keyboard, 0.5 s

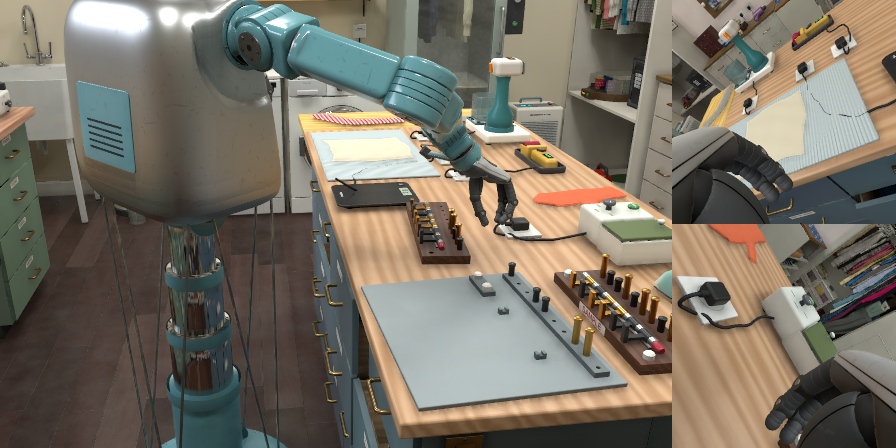R 318 515 1305, 9 98 -19, 94 -2 33, 19, tips 15 30 124, 24 64 125, 6 64 125. L -232 409 1930, 0 100 0, -84 0 -54, 60, tips 15 -9 125, 21 -84 126, 4 -85 125. Base. Camera 632, 0 37 93, 100 0 0

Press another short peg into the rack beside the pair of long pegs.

R> d32 f9 s109 k1 q2 j1
